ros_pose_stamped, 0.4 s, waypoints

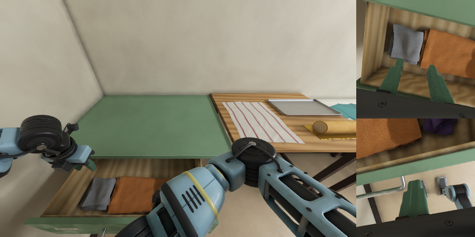R 271 71 819, 23 0 -97, 0 -100 0, 0. L 435 342 909, 15 6 -99, 0 -100 -6, 40. Base. Head 0 38. Camera 201 0 1321, 79 0 -62, 0 -100 0
right_pose: {position: {x: 0.2705, y: 0.0711, z: 0.8186}, orientation: {x: 0.993, y: 0.002, z: 0.118, w: 0.001}}
right_gripper: {position: 0.0000}
left_pose: {position: {x: 0.4353, y: 0.3425, z: 0.9089}, orientation: {x: -0.997, y: 0.002, z: -0.075, w: 0.030}}
left_gripper: {position: 0.0397}
base: {forward: 0.0000, left: 0.0000, turn_left: 0.000}
head: {pan: 0.002, tilt: 0.665}

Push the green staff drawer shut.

right_pose: {position: {x: 0.2701, y: 0.0734, z: 0.8020}, orientation: {x: 0.993, y: 0.003, z: 0.117, w: 0.000}}
left_pose: {position: {x: 0.4363, y: 0.3434, z: 0.9221}, orientation: {x: -0.998, y: 0.001, z: -0.069, w: -0.002}}
